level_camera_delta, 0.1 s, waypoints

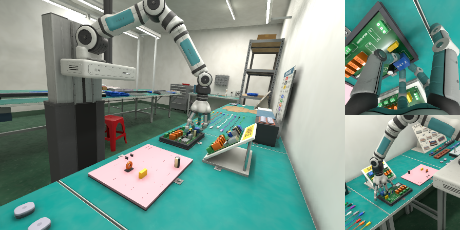R 157 234 788, 0 100 0, 87 0 -50, 28, tips 0 -23 146, 89 -29 145, 13 17 146, -13 17 145, -89 -29 146. Base. Camera 275, 2 22 98, 100 -9 0

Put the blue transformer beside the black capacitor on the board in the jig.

R500502500500500500486t500505498i501500500m499495498r500496499l500500499 B500500500
